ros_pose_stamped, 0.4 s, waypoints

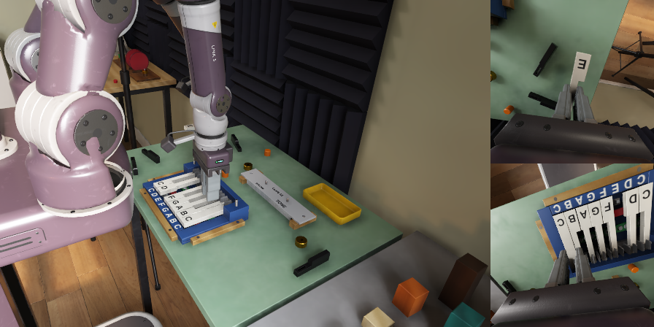R 321 -82 78, 0 1 -100, 10 99 1, 17. L 492 275 80, 0 0 -100, -3 100 0, 11. Base. Camera 16 -668 541, 48 71 -50, 84 -54 5
right_pose: {position: {x: 0.3215, y: -0.0825, z: 0.0784}, orientation: {x: -0.051, y: -0.999, z: -0.007, w: 0.002}}
right_gripper: {position: 0.0168}
left_pose: {position: {x: 0.4920, y: 0.2749, z: 0.0798}, orientation: {x: -0.015, y: 1.000, z: 0.000, w: 0.001}}
left_gripper: {position: 0.0114}
base: {forward: 0.0000, left: 0.0000, turn_left: 0.000}

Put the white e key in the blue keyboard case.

right_pose: {position: {x: 0.3494, y: -0.1373, z: 0.0794}, orientation: {x: -0.380, y: -0.925, z: -0.003, w: 0.002}}
right_gripper: {position: 0.0276}
left_pose: {position: {x: 0.4273, y: 0.1826, z: 0.0873}, orientation: {x: -0.015, y: 1.000, z: 0.000, w: -0.001}}
left_gripper: {position: 0.0076}
base: {forward: -0.0007, left: 0.0000, turn_left: 0.000}
